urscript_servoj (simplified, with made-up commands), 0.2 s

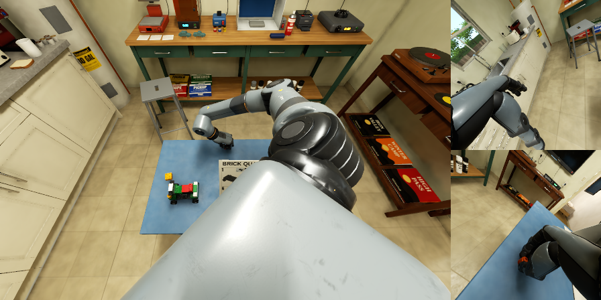R joints 41 60 -71 74 -117 92 -19, 423 -390 24, 1 -1 -100, -69 -72 0, 7, tips 16 33 123, 24 57 125, 6 56 124, -13 40 65. L joints -6 54 38 128 65 -97 11, 433 471 413, 1 0 -100, -100 0 -1, 96, tips 17 13 122, 29 -106 123, 6 -107 125, -18 -107 121. Torso joints 743. Base. Head -46 58. Camera 98 -50 723, 37 -39 -85, -72 -69 0
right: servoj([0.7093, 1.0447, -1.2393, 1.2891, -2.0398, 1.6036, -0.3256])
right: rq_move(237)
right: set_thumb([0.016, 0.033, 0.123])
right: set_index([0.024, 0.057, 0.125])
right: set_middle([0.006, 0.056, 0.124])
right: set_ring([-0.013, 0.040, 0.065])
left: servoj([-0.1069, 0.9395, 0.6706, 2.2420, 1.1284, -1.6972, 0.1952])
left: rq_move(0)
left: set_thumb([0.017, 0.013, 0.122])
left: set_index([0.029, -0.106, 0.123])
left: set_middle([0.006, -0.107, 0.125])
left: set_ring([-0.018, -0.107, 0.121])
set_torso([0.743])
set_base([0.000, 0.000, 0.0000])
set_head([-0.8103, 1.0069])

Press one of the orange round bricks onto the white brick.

right: servoj([0.7118, 1.0532, -1.2373, 1.3010, -2.0363, 1.6099, -0.3239])
right: rq_move(255)
right: set_thumb([0.019, 0.050, 0.118])
right: set_index([0.023, 0.048, 0.122])
right: set_middle([0.006, 0.050, 0.121])
right: set_ring([-0.013, 0.040, 0.062])
